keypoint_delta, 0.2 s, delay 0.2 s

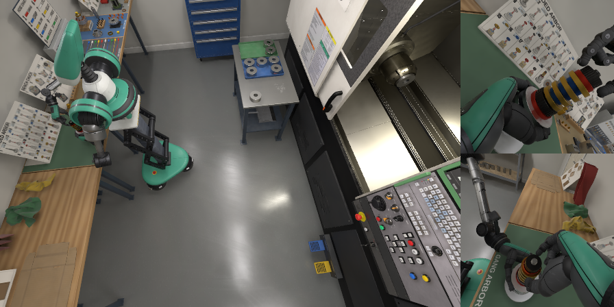R -1206 1156 822, 34 94 -3, -10 0 -100, 30, tips 15 15 124, 15 78 125, 6 44 74, -10 40 66, -21 39 60. L -1205 1275 831, -43 2 90, 90 -9 43, 60, tips 14 -13 124, 21 -87 125, 5 -88 125, -13 -93 121, -28 -88 109. Base. Camera 1361, -2 90 43, 100 2 0

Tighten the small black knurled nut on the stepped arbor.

R503500495501498483504499516t500511500i500486500m500500500r500500500l500500500 L500499499487503494513501507t504468493i500518500m499507499r500506500l502500500 B500500500
